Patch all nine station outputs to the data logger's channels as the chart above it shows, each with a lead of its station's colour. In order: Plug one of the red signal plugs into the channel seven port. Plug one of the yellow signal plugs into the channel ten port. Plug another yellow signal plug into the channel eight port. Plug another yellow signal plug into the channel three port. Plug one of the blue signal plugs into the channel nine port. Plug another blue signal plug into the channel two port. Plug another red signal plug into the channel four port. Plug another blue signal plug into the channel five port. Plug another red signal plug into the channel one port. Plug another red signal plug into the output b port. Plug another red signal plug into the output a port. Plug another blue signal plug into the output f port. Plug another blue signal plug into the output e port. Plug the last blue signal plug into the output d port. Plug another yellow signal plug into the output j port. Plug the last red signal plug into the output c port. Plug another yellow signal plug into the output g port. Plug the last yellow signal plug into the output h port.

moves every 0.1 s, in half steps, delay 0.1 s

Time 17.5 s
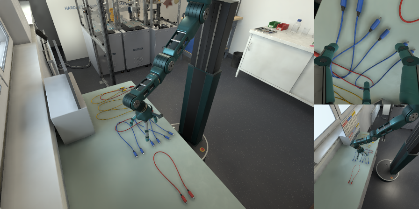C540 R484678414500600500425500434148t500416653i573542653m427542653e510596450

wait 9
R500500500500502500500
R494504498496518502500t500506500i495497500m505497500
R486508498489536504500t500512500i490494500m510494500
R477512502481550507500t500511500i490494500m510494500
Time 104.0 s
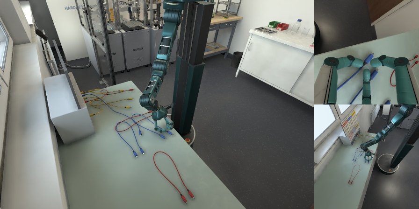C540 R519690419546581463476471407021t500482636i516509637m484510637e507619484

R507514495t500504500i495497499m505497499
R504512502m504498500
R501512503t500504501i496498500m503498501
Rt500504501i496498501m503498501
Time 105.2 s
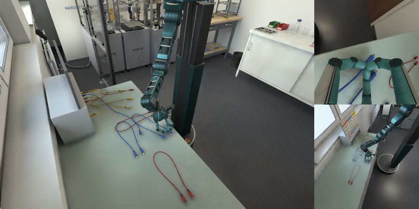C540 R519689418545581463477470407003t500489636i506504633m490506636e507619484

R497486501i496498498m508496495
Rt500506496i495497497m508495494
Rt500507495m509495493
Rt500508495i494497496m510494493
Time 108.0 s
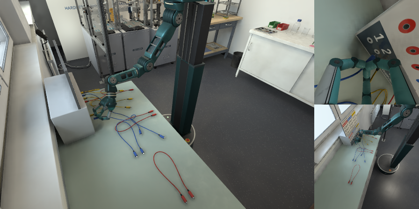C540 R412681437441575470428467561001t500490637i505503634m491505637e482626508

R500500500500500500500
hold
hold
hold
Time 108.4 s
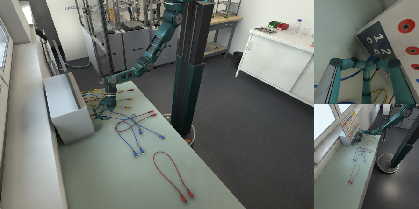C540 R412681437441575470428467561001t500490637i505503634m491505638e482626508

hold
R500500500
R496500498502496496500
R491500495504492493500
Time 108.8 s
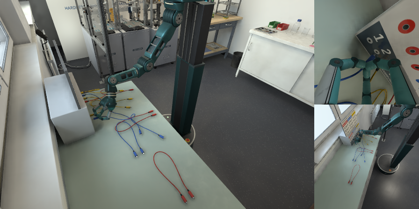C540 R412681437441575470428467561001t500490637i505503634m491505638e482626508

R489498495504492493500
R491500495
R491500495
R493498496
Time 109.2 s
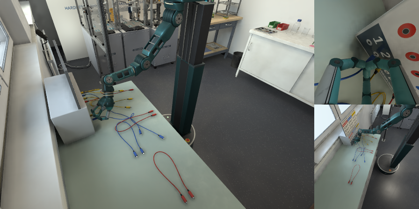C540 R410681435445578469424469556001t500490637i505503634m491505638e478621505

R491496495i490494493m515492488
R488498494t500512491i489493491m516491486
R484498492t500514489i487493489m518490484
R482496491i486492489
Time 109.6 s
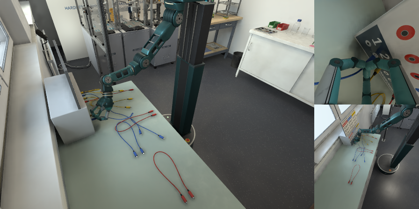C540 R409681435446578469423469556001t500490637i505503634m491505638e476619504

R480494490
R479496489
R479496489
hold
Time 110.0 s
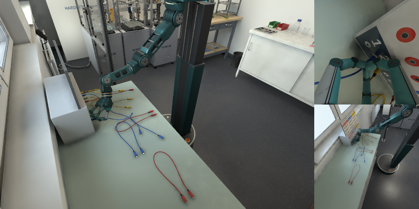C540 R408681434446578470423469556001t500490637i504502634m491505638e474615502

R488496494
R490496497
R494496499
R497498501
